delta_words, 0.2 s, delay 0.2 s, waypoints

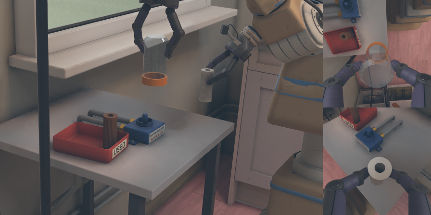R 158 434 1421, -67 72 -19, -26 0 96, 27, tips 0 -19 145, 0 24 146. L 4 287 1138, 0 100 0, 85 0 -53, 46, tips 0 31 145, 0 -31 146. Base. Camera 585, 2 35 94, 100 -6 0

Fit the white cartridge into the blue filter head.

R left 74 up 1 near 37 tipaway 0 close 14t500540474i500443456 L right 0 cw 1 close 14t500455476i500560460 B500500500
